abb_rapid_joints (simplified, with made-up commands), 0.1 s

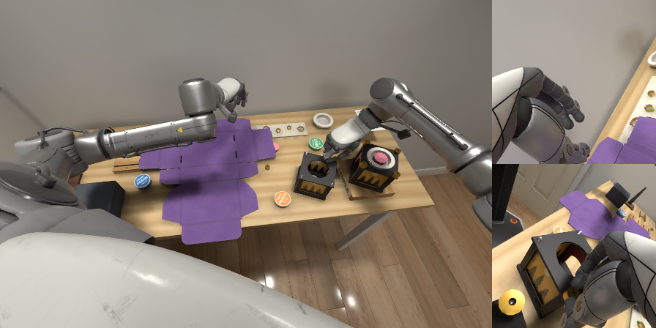R joints 59 28 -56 72 99 -85 -83, 625 -62 906, 0 -1 -100, -65 76 -1, 4, tips 17 36 121, 19 65 123, 7 47 77, -11 44 69. L joints 21 55 -41 121 8 -62 59, 631 287 991, 31 2 -95, -95 9 -31, 27, tips 15 -29 134, 26 -72 136, 7 -72 135, -11 -44 71. Torso joints 825. Base. Head 24 56. Camera 122 31 1511, 51 22 -83, 40 -92 0
T_ROB_R: MoveAbsJ [59.1,27.7,-55.8,72.4,99.1,-85.1,-82.6], v10, fine, tool0;
T_ROB_R: g_MoveTo 3.6;
T_ROB_R: Set_thumb [17.4,36.1,121.3];
T_ROB_R: Set_index [19.0,65.3,123.0];
T_ROB_R: Set_middle [6.7,46.7,77.2];
T_ROB_R: Set_ring [-10.7,43.8,69.0];
T_ROB_L: MoveAbsJ [21.1,54.8,-40.5,121.2,7.6,-62.1,59.4], v10, fine, tool0;
T_ROB_L: g_MoveTo 26.8;
T_ROB_L: Set_thumb [15.0,-29.0,133.9];
T_ROB_L: Set_index [26.1,-71.9,135.5];
T_ROB_L: Set_middle [6.7,-72.1,135.3];
T_ROB_L: Set_ring [-10.6,-43.9,70.8];
Set_torso [824.6];
Set_base [0.0,0.0,0.0];
Set_head [23.8,56.0];

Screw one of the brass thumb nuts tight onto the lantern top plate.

T_ROB_R: MoveAbsJ [54.1,33.0,-54.6,83.4,93.3,-72.5,-60.7], v500, fine, tool0;
T_ROB_R: g_MoveTo 0.0;
T_ROB_R: Set_thumb [18.2,46.7,118.3];
T_ROB_R: Set_index [20.8,55.1,118.8];
T_ROB_R: Set_middle [6.6,46.6,74.3];
T_ROB_R: Set_ring [-10.7,43.8,66.1];
T_ROB_L: MoveAbsJ [21.1,54.8,-40.5,121.3,7.6,-62.2,59.4], v10, fine, tool0;
T_ROB_L: g_MoveTo 27.5;
T_ROB_L: Set_thumb [14.8,-28.8,134.3];
T_ROB_L: Set_index [26.1,-71.8,135.5];
T_ROB_L: Set_middle [6.8,-71.5,135.3];
T_ROB_L: Set_ring [-10.6,-43.8,70.6];
Set_head [23.7,56.0];
